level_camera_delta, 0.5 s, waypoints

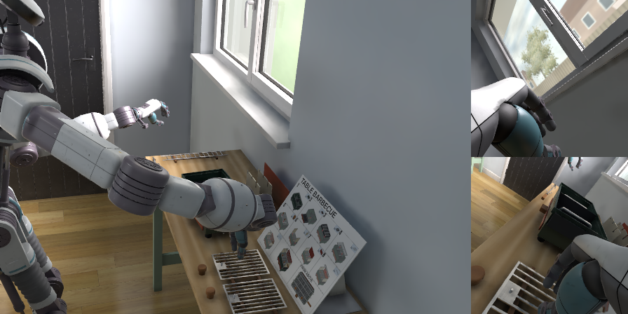R 81 981 1344, 0 100 0, -27 0 96, 24, tips 22 36 153, 30 80 155, 6 81 155. L -291 869 2216, 39 69 61, -36 73 -59, 24, tips 22 -36 153, 30 -80 155, 6 -81 155. Base. Camera 1053, 3 43 90, 100 -7 0

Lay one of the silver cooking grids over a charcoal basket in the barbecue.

R499535498500500500499t500500500i500500500m500500500 L500500500500500500500t500500500i500499500 B500500500
